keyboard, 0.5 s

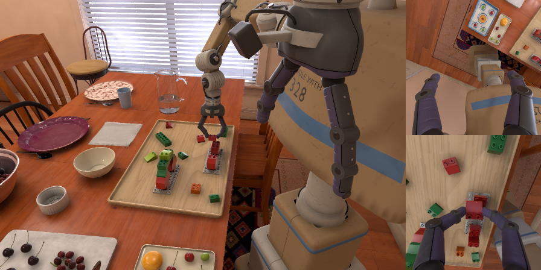R 32 602 920, 0 100 1, 100 0 -8, 25, tips 0 -20 145, 0 21 146. L 107 182 260, 0 100 0, -34 0 94, 126, tips 0 75 146, 0 -74 147. Base. Camera 695, -1 55 84, 100 1 0

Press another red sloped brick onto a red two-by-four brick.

R> d11 f10 e3 x15
